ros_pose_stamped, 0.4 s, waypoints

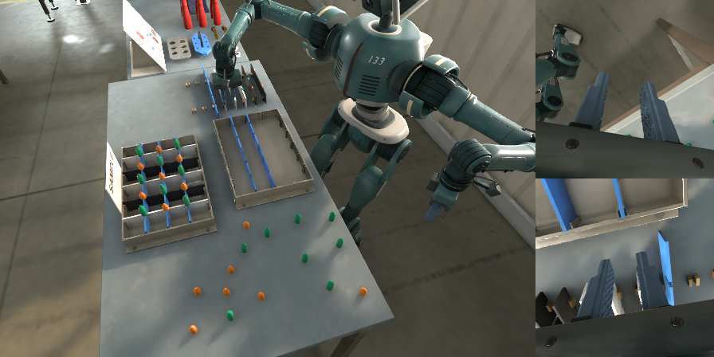R 380 -382 104, 0 0 -100, 93 -37 0, 24. L 275 445 175, 1 0 -100, 96 27 0, 32. Base. Camera 931 558 898, -40 -50 -76, -78 62 0
right_pose: {position: {x: 0.3802, y: -0.3818, z: 0.1036}, orientation: {x: -0.829, y: -0.559, z: -0.002, w: 0.001}}
right_gripper: {position: 0.0238}
left_pose: {position: {x: 0.2747, y: 0.4447, z: 0.1749}, orientation: {x: 0.604, y: 0.797, z: 0.000, w: 0.003}}
left_gripper: {position: 0.0320}
base: {forward: 0.0000, left: 0.0000, turn_left: 0.000}

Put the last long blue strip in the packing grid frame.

right_pose: {position: {x: 0.3601, y: -0.5293, z: 0.0976}, orientation: {x: -0.829, y: -0.559, z: 0.000, w: -0.001}}
left_pose: {position: {x: 0.2747, y: 0.4448, z: 0.1747}, orientation: {x: 0.603, y: 0.797, z: 0.001, w: 0.003}}
